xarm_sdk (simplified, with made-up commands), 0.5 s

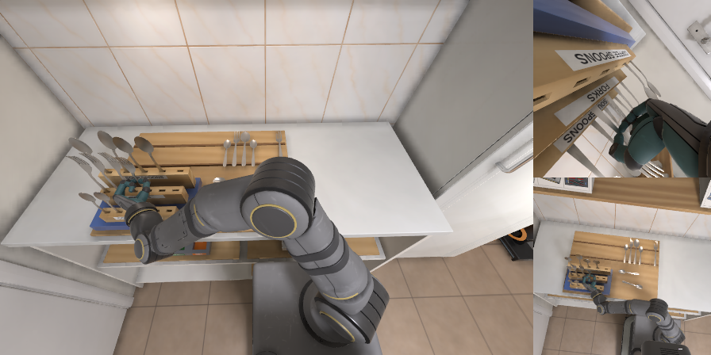R 357 487 150, 100 0 0, 0 100 -1, 0, tips 15 30 90, 16 47 91, 5 37 55. Base. Head -2 53. Camera 13 157 595, 60 -2 -80, -3 -100 0
arm.set_servo_cartesian([357.3, 486.9, 150.3, -82.5, 89.5, -82.4])
arm.set_gripper_position(0)
arm.move_thumb(15.0, 29.9, 89.8)
arm.move_index(16.0, 46.5, 91.3)
arm.move_middle(5.3, 37.4, 55.2)
base.move(0.0, 0.0, 0.0)
head.move(-1.9, 53.1)

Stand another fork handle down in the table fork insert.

arm.set_servo_cartesian([357.2, 486.8, 143.9, -158.6, 88.7, -158.4])
arm.move_thumb(15.6, 32.6, 89.2)
arm.move_index(16.3, 43.6, 89.6)
arm.move_middle(5.3, 36.9, 55.5)
base.move(0.0, -0.1, 0.0)
